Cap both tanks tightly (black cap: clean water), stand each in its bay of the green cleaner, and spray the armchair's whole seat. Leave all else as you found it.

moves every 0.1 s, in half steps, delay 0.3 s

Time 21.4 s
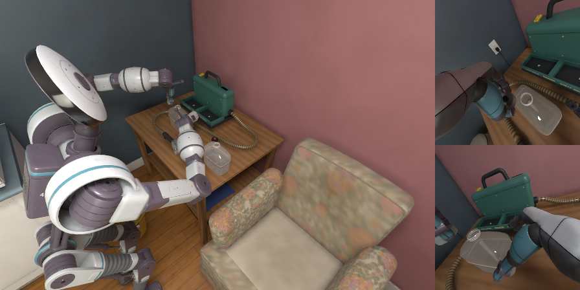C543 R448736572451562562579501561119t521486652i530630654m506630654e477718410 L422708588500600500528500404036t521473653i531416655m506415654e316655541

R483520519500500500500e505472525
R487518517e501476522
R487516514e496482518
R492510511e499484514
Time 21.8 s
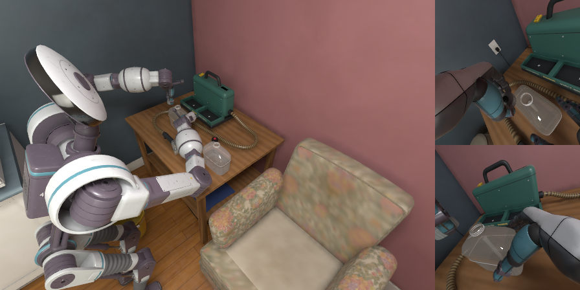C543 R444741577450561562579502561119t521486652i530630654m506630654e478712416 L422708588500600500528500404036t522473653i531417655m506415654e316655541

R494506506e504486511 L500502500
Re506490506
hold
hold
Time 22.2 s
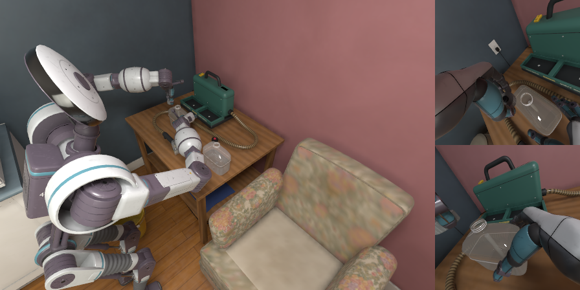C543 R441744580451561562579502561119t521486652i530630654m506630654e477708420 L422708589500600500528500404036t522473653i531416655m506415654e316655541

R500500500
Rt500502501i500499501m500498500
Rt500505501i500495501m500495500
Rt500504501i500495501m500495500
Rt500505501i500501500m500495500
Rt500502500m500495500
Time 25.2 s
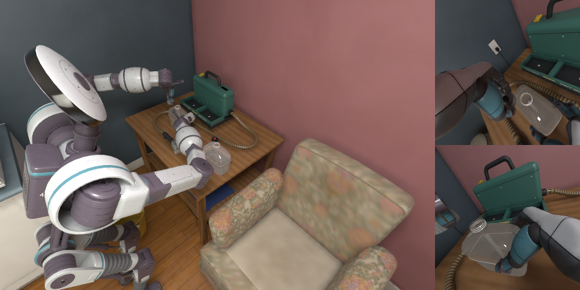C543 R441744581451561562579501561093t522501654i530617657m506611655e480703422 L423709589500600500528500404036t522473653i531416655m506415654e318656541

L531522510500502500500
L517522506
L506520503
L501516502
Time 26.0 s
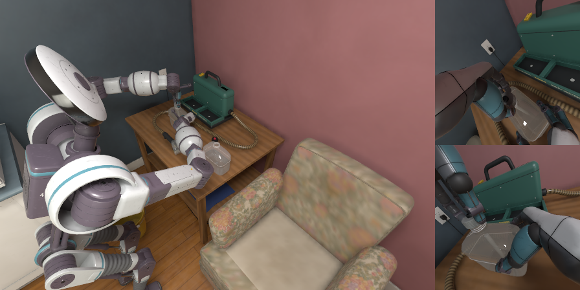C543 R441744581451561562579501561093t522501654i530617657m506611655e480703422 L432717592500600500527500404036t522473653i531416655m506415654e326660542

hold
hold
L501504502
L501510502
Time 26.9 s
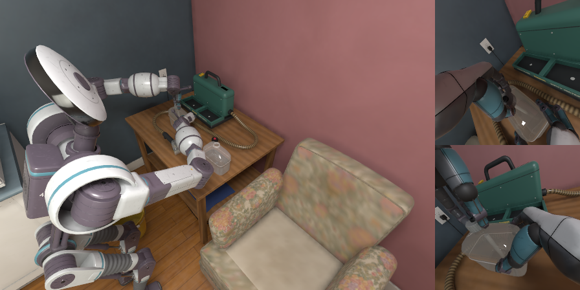C543 R441744581451561562579501561093t522501654i530617657m506611655e480703422 L432720592500600500527500404036t522473653i531416655m506415654e326661542

L496504497499604498500t503463488
L499502498499594498500e435466482
L499502498498582497500
L497502499498576497500
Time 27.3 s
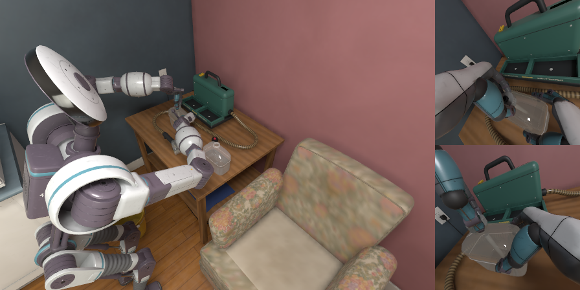C543 R441744581451561562579501561093t522501654i530617657m506611654e480703421 L432720591499600500471500404036t523473653i531416655m506415654e310656539

L497502499498572497500
L497502502498568497500
L498502501497566499500
L498502501497566499500
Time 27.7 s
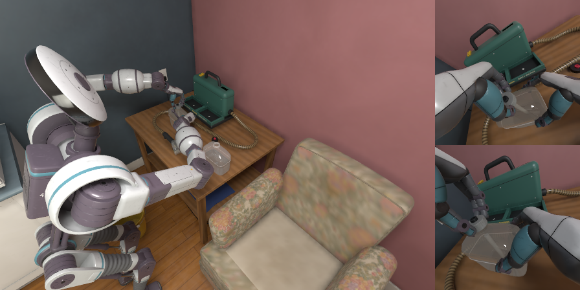C543 R441744581451561562579501561093t521501654i530617657m506611654e480703421 L432720591499600500427499432036t522473653i531416655m506415654e304652537

L498502501497568499500
L497502502499570498500e537510513
L498502501500572500500
L499502503498580501500e565514518
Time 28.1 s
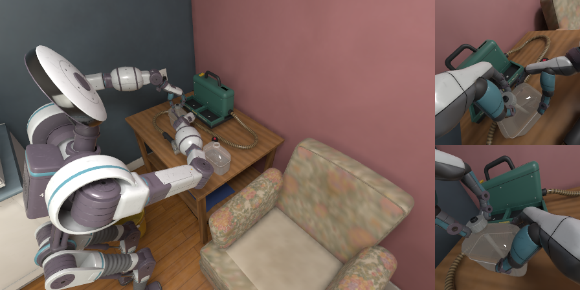C543 R441744581451561562579501561093t522501654i530617657m506611655e480703422 L431720591499600500404499473036t523473653i531416655m506415654e305653537

L497502504498590501500
L497502504498598501500
L499502503499606503500e625516522
L500504504499610503500t502464488i498526491m501513495
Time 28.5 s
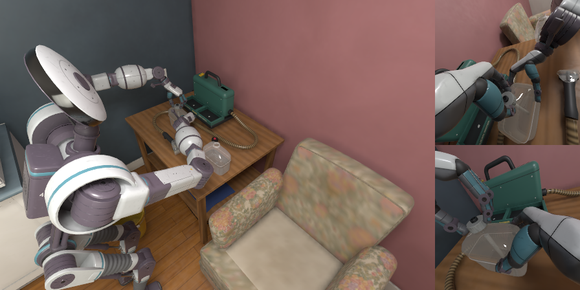C543 R441744581451561562579501561093t522501654i530617657m506611655e480703422 L431720591500600500406500533036t523472653i531416655m506415654e318657541

L500504504499610503500
L500502504500596504500e618496505
L502502503500576504500
L501502502500546504500
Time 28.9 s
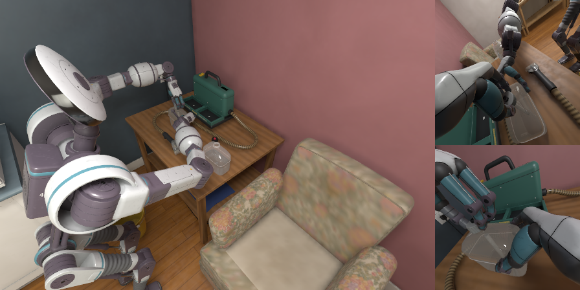C543 R441744581451561562579501561093t522501654i530617657m506611654e480703422 L430720591501600500454501589036t523472653i530416655m506415654e343660544

hold
L501502502
hold
Lt501469491i500522493m501511496
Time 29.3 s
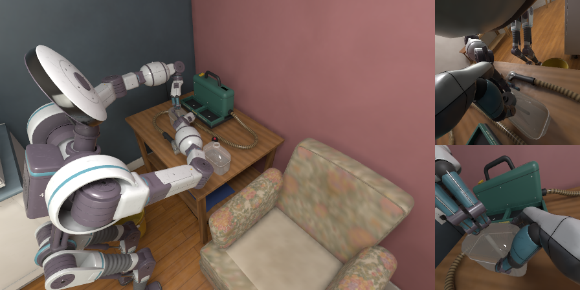C543 R441744581451561562579501561093t522501654i530617657m506611654e480703422 L430720592500600499498501600036t523473653i529416655m506415654e355659545

Lt500487498i500509498m500505499
Lt500501500i499500500m500499500
Li499499500
hold
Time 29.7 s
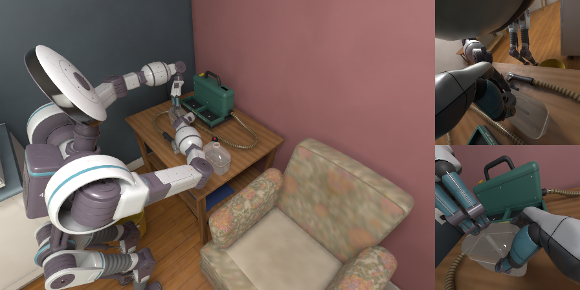C543 R441744581451561562579501561093t522501654i530617657m506611654e480703422 L430720592499600500498500600037t523473653i530416655m506415654e355659545

Lt500500499i500500499m500499500
Lt500502500i500499500m500498500
Rt499535499i500485502m500484499 Lt500505500i500493500m500494500
Lt499507500i500489500m500490500
Li500489500
Li500495500m500496500
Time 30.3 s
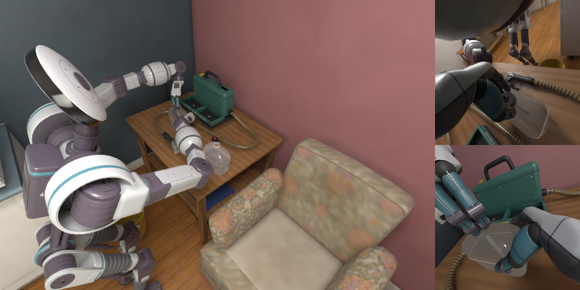C543 R441744581451561562579501561093t522501654i530617657m506611655e480703422 L430720592499600500498500600043t523476653i529412655m506411654e355659545

Lt499500500i501500500
L500500500500498500500i500501500
L500502500500466500500i500501500
L499502498500422500500e416504502
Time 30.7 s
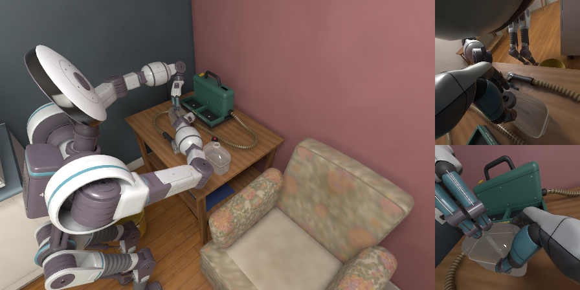C543 R441744581451561562579501561092t522501654i530617657m506611655e480703422 L430720592499600500498500600059t522482653i530402655m506403654e355659545

L497500499500396500500
L497496499499390498500
L501496497500390496500e362488484
L501498497500392496500
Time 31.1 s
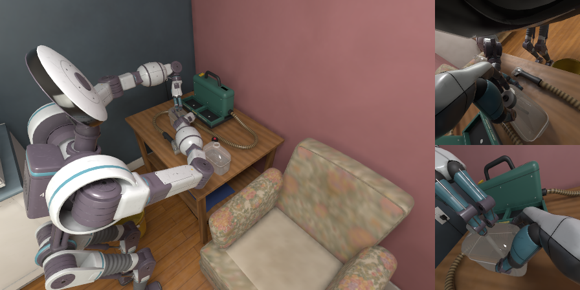C543 R441744581451561562579501561092t522501654i530617657m506611655e480703422 L430721591498600500454499589058t521481653i530403655m506403654e342659545

L501498497500400496500
L502500499500412496500
L502500499502420495500
L502500499503426496500e443470484
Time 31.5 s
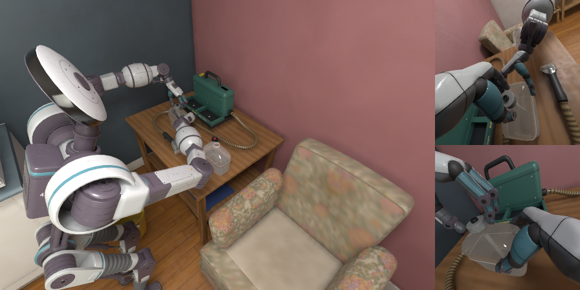C543 R441744581451561562579501561092t521501654i530617657m506611655e480703422 L431720591497600499409498541058t521481653i530403655m506403654e323657542

L502500499501432497500
L503500501501434497500
L500502500502434499500
L500502500502434499500
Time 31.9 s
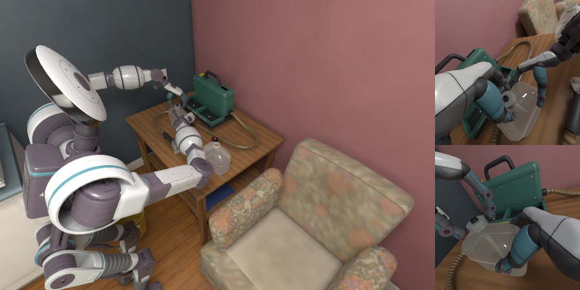C543 R441744581451561562579501561092t521501654i530617657m506611655e480703422 L431720591499600499402499480058t521481653i530403655m506403654e306651538

L503500501502436499500
L503502501503434501500e507524501
L504502503503424501500e523546503
L502504503501416502500
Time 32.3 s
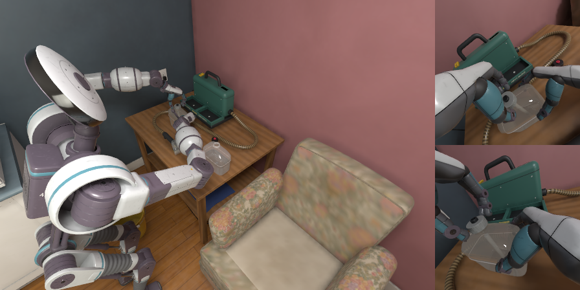C543 R441744581451561562579501561092t521501654i530617657m506611655e480703422 L431720591500600499418499442058t521481653i530403655m506403654e304651537

L500502504501406502500
L502500503502396503500
L502500503502404503500
Rt501534500i499486502 L502500503502422503500e581522517
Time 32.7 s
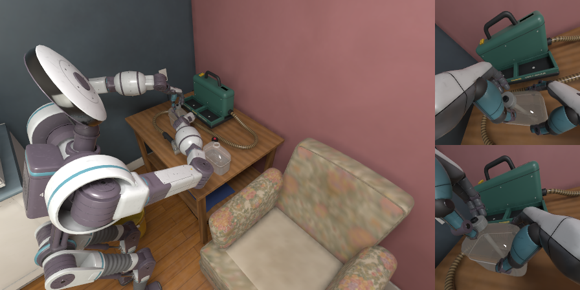C543 R441744581451561562579501561092t521501654i530617657m506611655e480703422 L432720592501600498461499408058t521481653i530403655m506403654e307657538

L499502503502448503500
L500500500502476503500
hold
hold
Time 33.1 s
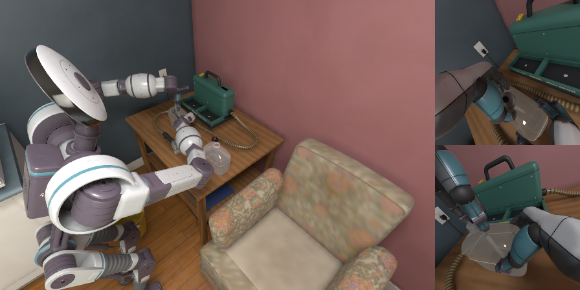C543 R441744581451561562579501561093t522501654i530617657m506611655e480703422 L432720592502600500525499403058t521481653i530403655m506403654e324664541

hold
Lt500496500i500504500m500504500
Lt500495500i500505500m500505500
Li500505500m500505500
Lt500496500i500506500m500505500
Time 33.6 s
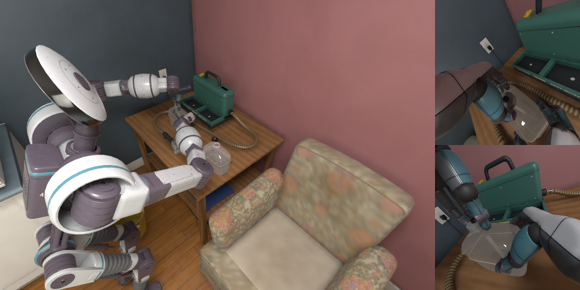C543 R441744581451561562579501561093t522501654i530617657m506611655e480703422 L432720592501600500528500404058t521481653i530403655m506403654e326664542

Li500506500m500505500
Lt500497500i500506500m500505500
Lt500502500i500506500m500505500
Li500501500m500505500
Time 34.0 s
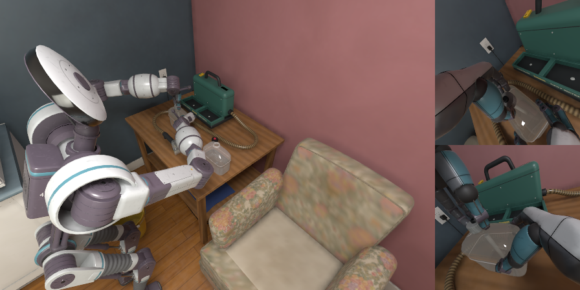C543 R441744581451561562579501561093t522501654i530617657m506611655e480703422 L432720592500600500528500404047t521476653i530409655m506409654e326664542

Lt501492499i500505499m500502499
Lt502477496i500514496m500506498
Lt503465491i500522493m500510496
Lt503464489i500524492m500512495
L500500500500526500500t503463489i499525492m501514496
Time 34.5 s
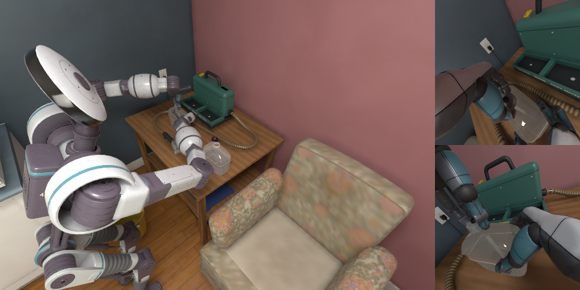C543 R441744581451561562579501561093t521501654i530617657m506611655e480703421 L432720592500600500528500404041t521476653i530414655m506414655e326664542

L500502500498568501500t502471492i499521494m501511497e435470491
L499504498498596501500t501473493i499519495m501510497
L498504497499604498500t502469491i499521494m501511496
L499502498498600497500t502463489i499524492m501513496
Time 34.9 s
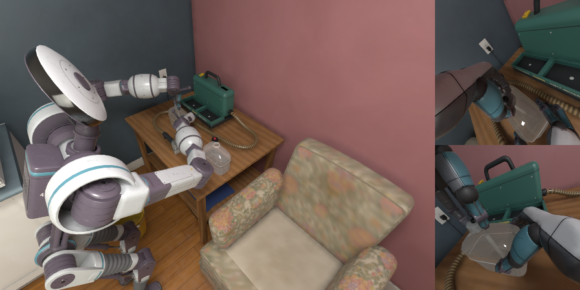C543 R442744581451561562579501561093t522501654i530617657m506611655e480703422 L432720592500600500515500401037t522473653i530416654m505415654e320662541

L497502499498590497500e443468484
L497502499498580497500
L497502499498574497500
L498502501498570497500
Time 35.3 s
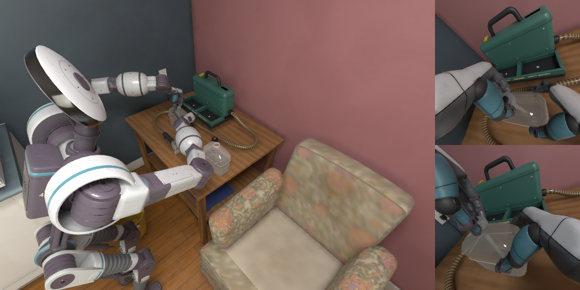C543 R441744581451561562579501561093t522501654i530617657m506611655e480703422 L432720591498600500454499411037t522473653i530416654m506415654e309657538

L497502502496568497500
L497502502497568499500
L498502501497568499500
L498502501497568499500e534512511
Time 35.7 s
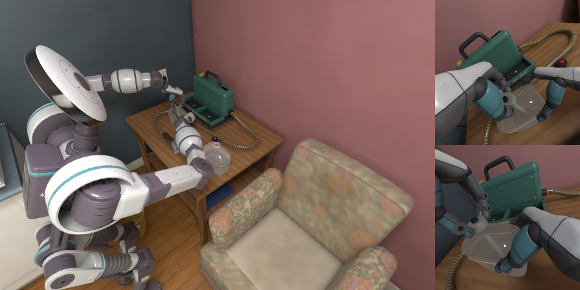C543 R441744581451561562579501561093t522501654i530617657m506611655e480703422 L432720591499600501414500448037t522473653i531417654m506415654e304654537

L498502501497570499500
L497502502498578501500e561514518
L497502502498584501500
L499502503498594501500
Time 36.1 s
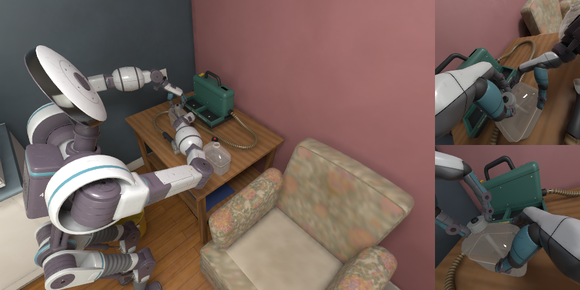C543 R441744581451561562579501561093t522501654i530617657m506611655e480703422 L431720591500600500400500500037t522473653i531416654m506415655e310657538

L499502503498602501500e621520523
L499504503499608503500
L499504503500608504500
L499504503500594504500e620498508
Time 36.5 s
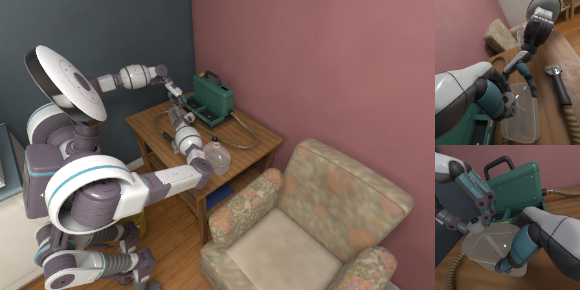C543 R441744581451561562579501561093t522501654i530617657m506611655e480703422 L431721591501600500414500551036t522473653i531416654m506415655e322660541

L498504501498574505500t492464488i499526492m501510496
L496502500498546505500
L497502499499522503500t485465488
Rt498535499m501485499
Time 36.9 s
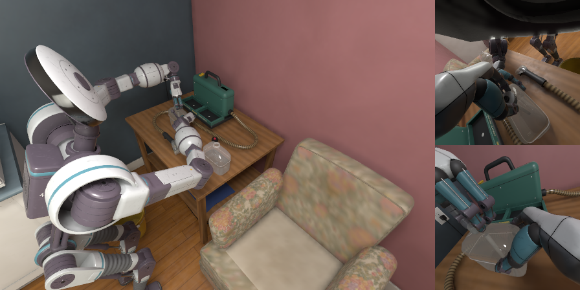C543 R441744581452561563579501561093t522501654i529617657m506611655e479704422 L431721591501600500469500595034t533472653i530415655m505418654e346662544

Lt483466488i502528491
Rt498529500i500488501m500487499 Lt485470491i501524493m502507497
Rt499512501i500495501m500495500 Lt493488498i500510498m501503499
Rt500499500i500501500m499500500e514482504 Lt501500500i499500500m499500500
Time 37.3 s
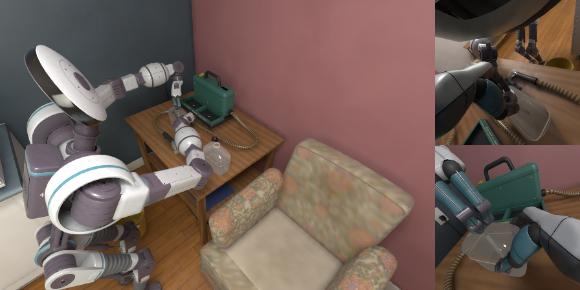C543 R441744581452561563580500560093t523500654i529617657m506611655e479704421 L431720591500600500487500599033t534471653i528415655m505419654e352661544

Ri500502500 Li499499500m500499500
R502502499m500501500 L498502501t499500500
Rt500501501i499500500 Lt499500500i500499500m501499500
R500500500t499500501i499500500m501503500 Lt499502500i500498500m500498500
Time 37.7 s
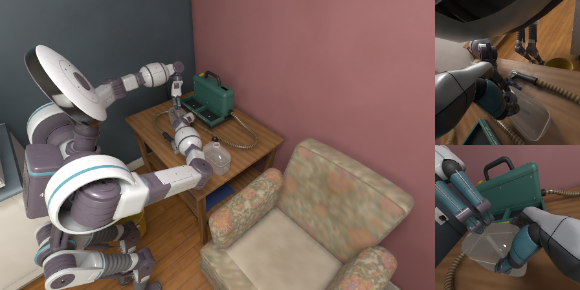C543 R441744581452561563580501560095t523499654i529618657m506611655e480703422 L431720591500600500487500599035t535472653i528414655m504418654e352661544

Rt499496500i500502500m500507500 Lt496506500i500494500m500492500
Rt499492498i501506499m500513500 Lt490509500i501492500m501487500
Rt499492498i501508498m500515500 Lt489510500i502491500m501487500
Rt499493497i501508497m500510499 Lt492508500i502492500m501490500
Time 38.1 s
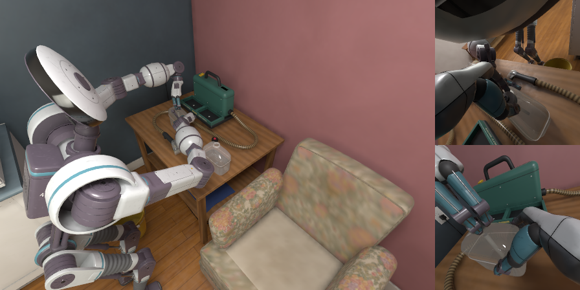C543 R441745580451561562579501561102t523495654i529621656m506613655e481702422 L431721591500600500489500599039t535474653i528412655m504416654e353661544

Rt500498499i500504499 Lt496503500
Rt500502501 Lm500498500
hold
Lt499500500
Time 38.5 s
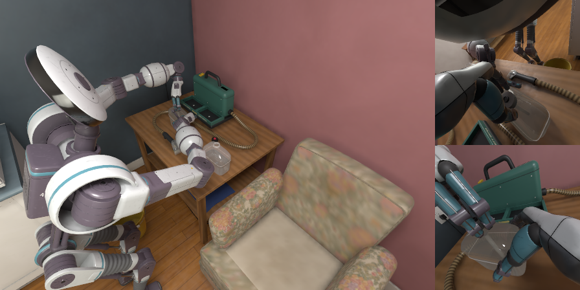C543 R441745581451561562579502561119t521484651i530630653m506629655e481702422 L430721591500600500489500599064t523485653i530400655m505400654e353661544

hold
hold
Re505492502
Re509484504
R502500499 L500498500
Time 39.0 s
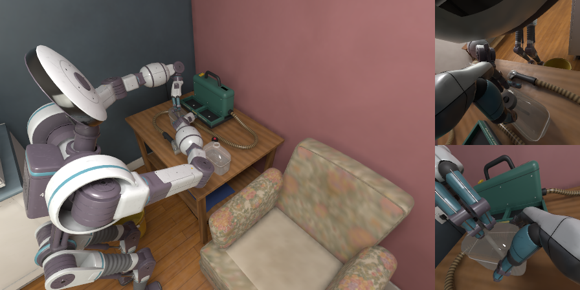C543 R441745581451561562579502561119t521487652i530630653m506630654e481702422 L430721591500600500489500599065t522485653i530399655m505399654e353661544

R502498499
R501500497
L500498500
R505494493 L500496500
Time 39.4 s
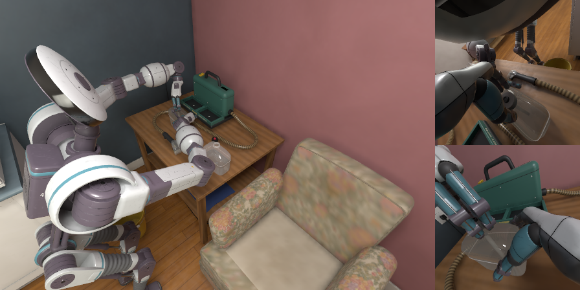C543 R441744581451561562579501561119t521487652i530630653m506630654e482700422 L431720591500600500489500599065t522485653i530399655m505399654e353661544

R511486487 L500494500
R524470470 L500480500
R538452453 L502462499
R547434441 L513464490500498500500
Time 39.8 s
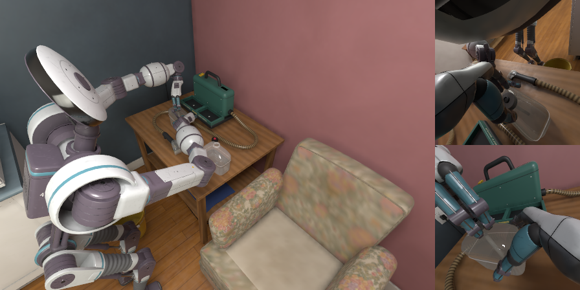C543 R442743580451561562579501561119t521487652i530630653m506630654e483700422 L430720591500600500489500599065t522485653i530399655m505399654e353661544

R550424438 L529480482500494500500
R549420433e574460440 L547508473500488500500e513502499
R554422428e576452434 L557526468500484500500e517508497
R562436419500496500500e576456423 L566538463500482500500e520518495
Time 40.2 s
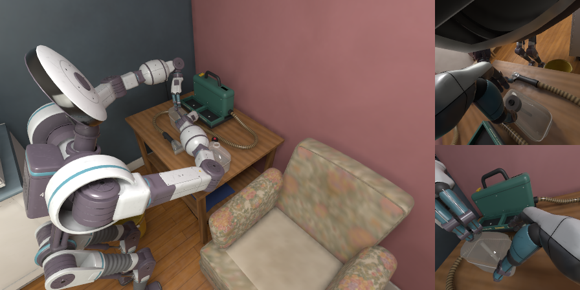C543 R451731568451561562579501561119t521487652i530630653m506630654e496697411 L433714590500600500487500599065t522485653i530399655m505399654e353660545

R568456409e571468410 L569540459500482500500e522524494
R574476399e566476396 L570542458500482500500e522524494
R576490395e559478389 L570542458499482498500
R578498394e553478383 L569542459499482498500
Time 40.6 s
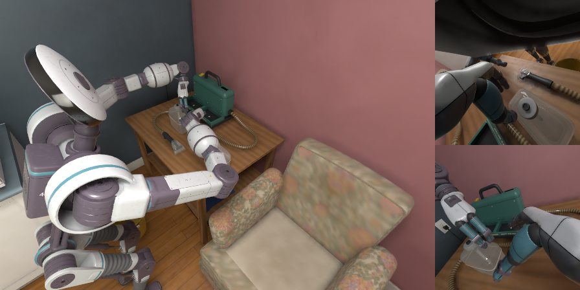C543 R463717552451561562579501562119t521487652i530630653m506630654e511689395 L446720582499600500475500597065t522485653i530399655m505399654e357663544

R578500394498496501500e549476378 L570542461501482497500
R579502391e543470377 L570542461502482499500
R580502390e538466375 L570542461502482499500
R580500390501496502500e530460375 L569540459501482497500
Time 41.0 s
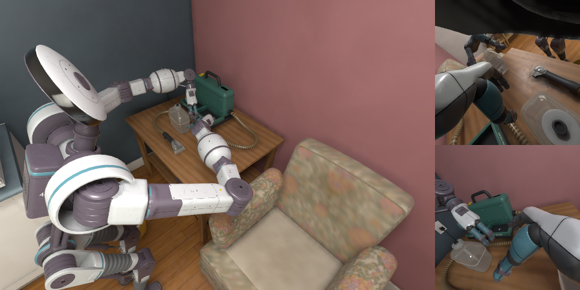C543 R477716532451561562579501562119t521487652i530630653m506630654e520686377 L459728575499600499464500593065t522485653i530399655m505399654e362666543

R579502391e523456379 L569544459499482498500
R579500391e517450380 L569542459499480498500
R579502391498498501500e510448384 L569542459501480497500
R578510394e504448390 L566540463502482499500
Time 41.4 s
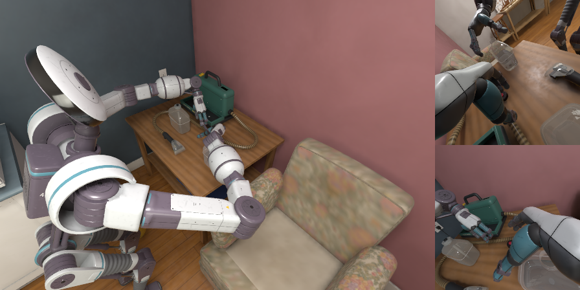C543 R495716507449561561577500563119t521487652i530630653m506630654e528678346 L475737566499600500451500587065t522485653i530399655m505399654e370672540

R575518398e499450400 L561538466502484499500
R567538407e495460413 L553534468501486497500
R559552418500498500500e492470433 L544528473501488497500
R545558438e493482451 L533522481501492497500
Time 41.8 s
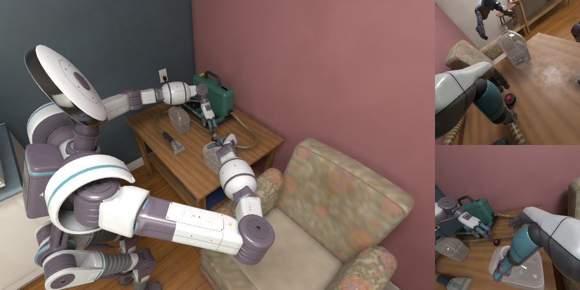C543 R510718485449561561577501564119t521487652i530630653m506630654e529669323 L489746558498600500440499580065t522485653i530399655m505399654e378676537

R536550454500498500500e495490471 L524516489500494500500
R521536472 L514510492500496500500
R511518487 L507502496
R503506494 L502500499
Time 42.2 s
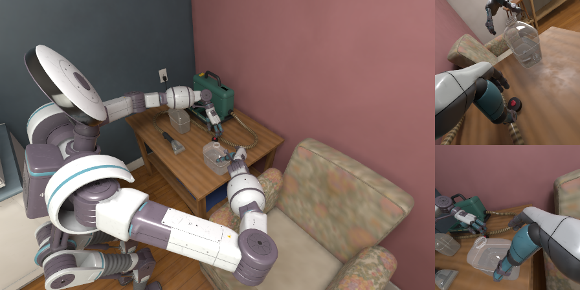C543 R520728471448561560576501565119t521487652i530630653m506630654e528665312 L496751554499600500435499576065t522485653i530399655m505399654e382679535

hold
R500500500
hold
L500502500
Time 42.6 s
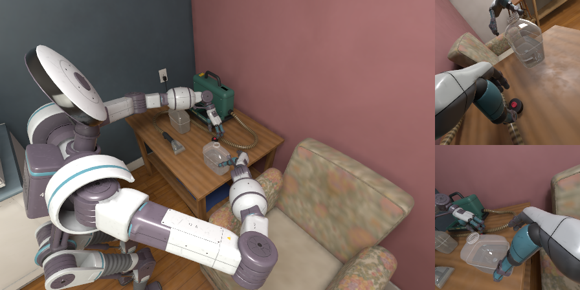C543 R522731469448561560576501565119t521487652i530630653m506630654e527665311 L497751553499600500434499575065t522485653i530399655m505399654e382679535

R493508508 L500510500
R483518519 L502524499
R475528528498498501500 L502538499
R472534532 L503546501
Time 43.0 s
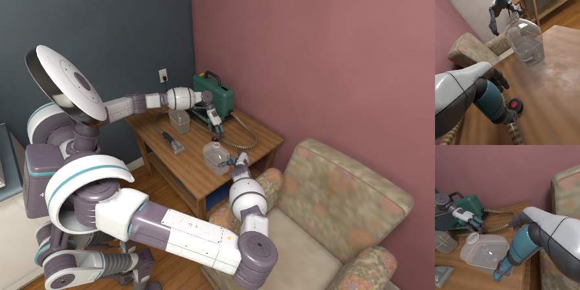C543 R521731470448561560576501565119t521487652i530630653m506630654e527666311 L497752553499600500434500575065t522485653i530399655m505399654e382680535

R477532532 L503544501
R478528526 L500538500
R481520520502500499500 L500530500
R480520518 L500526500
